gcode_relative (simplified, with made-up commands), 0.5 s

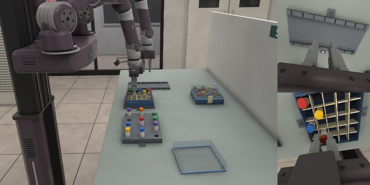R 313 161 75, 0 0 -100, 0 -100 0, 16. L 387 396 106, -1 0 -100, 100 -1 -1, 26. Base. Camera 330 -1056 510, 0 94 -35, 100 -1 -1

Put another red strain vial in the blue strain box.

T1 G91 G1 X-0.2 Y-0.1 Z-15.8 A0.0 B0.0 C0.0 S0.4
